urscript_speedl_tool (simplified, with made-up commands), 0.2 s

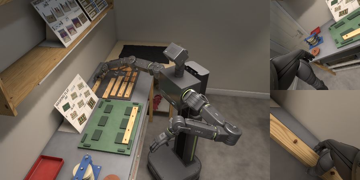R -400 1217 1786, 0 100 0, -98 0 21, 49, tips 13 8 105, 20 70 106, 5 70 105, -8 34 56, -18 33 50. L 109 1018 807, 0 100 0, 98 0 22, 81, tips 13 10 103, 18 -89 104, 3 -90 105, -11 -90 102, -24 -88 86. Base. Camera 1243, -2 60 80, 100 3 0

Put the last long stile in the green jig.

right: speedl(in_tool([0.000, 0.000, 0.000, 0.00, 0.00, 0.00]), a=5)
right: rq_move(126)
right: set_thumb([0.000, 0.010, 0.000])
right: set_index([0.000, -0.014, 0.000])
right: set_middle([0.000, -0.017, 0.000])
right: set_ring([0.000, 0.000, 0.000])
right: set_little([0.000, 0.000, 0.000])
left: speedl(in_tool([0.000, 0.000, 0.000, 0.00, 0.00, 0.00]), a=5)
left: rq_move(0)
left: set_thumb([0.000, 0.000, 0.000])
left: set_index([0.000, 0.000, 0.000])
left: set_middle([0.000, 0.000, 0.000])
left: set_ring([0.000, 0.000, 0.000])
left: set_little([0.000, 0.000, 0.000])
set_base([0.000, 0.000, 0.00])
